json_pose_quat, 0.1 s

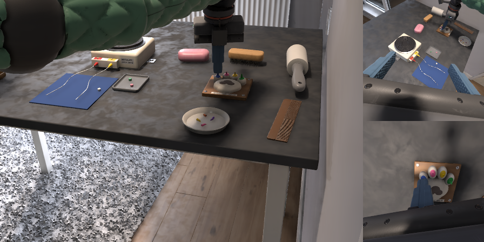R 995 215 50, 3 8 -100, 92 -39 0, 0. L 604 438 271, 81 -16 -56, -25 -97 -8, 110. Camera 569 -603 444, 32 80 -51, 92 -39 -4
{"right": {"position": [0.995, 0.215, 0.050], "rotation": [0.024, -0.834, -0.550, -0.036], "gripper": 0.000}, "left": {"position": [0.604, 0.438, 0.271], "rotation": [0.024, 0.873, -0.128, 0.469], "gripper": 0.110}}

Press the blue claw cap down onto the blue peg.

{"right": {"position": [0.994, 0.219, 0.046], "rotation": [0.023, -0.834, -0.550, -0.037]}, "left": {"position": [0.605, 0.438, 0.270], "rotation": [0.024, 0.874, -0.128, 0.469]}}
